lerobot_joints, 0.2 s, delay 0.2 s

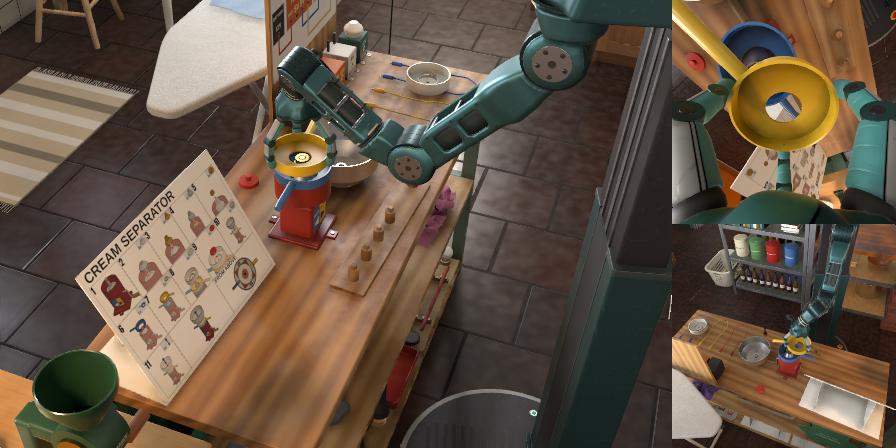R joints 16 33 93 -35 -103 -133, 523 -189 255, -1 1 -100, -21 98 1, 117, tips 0 -68 153, 58 34 153, -56 33 153. Torso joints 772. Base. Camera 309 1237 1290, 7 -76 -65, -99 -11 1
{"j1.pos": 15.8, "j2.pos": 33.0, "j3.pos": 93.4, "j4.pos": -35.3, "j5.pos": -102.8, "j6.pos": -133.4, "grip.pos": 79, "thumb_x.pos": 0.0, "thumb_y.pos": -68.4, "thumb_z.pos": 153.3, "index_x.pos": 58.3, "index_y.pos": 33.7, "index_z.pos": 153.2, "middle_x.pos": -56.4, "middle_y.pos": 32.6, "middle_z.pos": 153.1, "t1.pos": 772.1, "forward.pos": 0.0, "left.pos": 0.0, "turn_left.pos": 0.0}

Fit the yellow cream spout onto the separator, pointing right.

{"j1.pos": 20.7, "j2.pos": 36.3, "j3.pos": 84.2, "j4.pos": -36.5, "j5.pos": -99.3, "j6.pos": -127.8, "grip.pos": 69, "thumb_x.pos": 0.0, "thumb_y.pos": -53.2, "thumb_z.pos": 154.3, "index_x.pos": 35.3, "index_y.pos": 20.6, "index_z.pos": 153.2, "middle_x.pos": -33.8, "middle_y.pos": 21.5, "middle_z.pos": 152.5, "t1.pos": 772.1, "forward.pos": 0.0, "left.pos": 0.0, "turn_left.pos": 0.0}
